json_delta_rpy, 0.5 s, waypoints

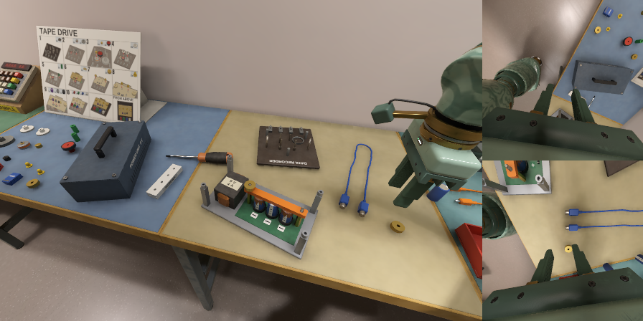R 439 -287 961, 0 0 -100, 95 -31 0, 36. L 440 361 1124, 0 0 -100, 100 0 0, 36. Base. Head 0 43. Camera 204 0 1255, 73 0 -68, 0 -100 0

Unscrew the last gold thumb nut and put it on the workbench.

{"right": {"position": {"x": 13.8, "y": 74.5, "z": 0.0}, "rotation": {"roll": -0.1, "pitch": 0.1, "yaw": -48.9}}, "left": {"position": {"x": -0.1, "y": -0.2, "z": 0.2}}, "base": {"forward": 0.0, "left": -0.1, "turn_left": 0.0}}
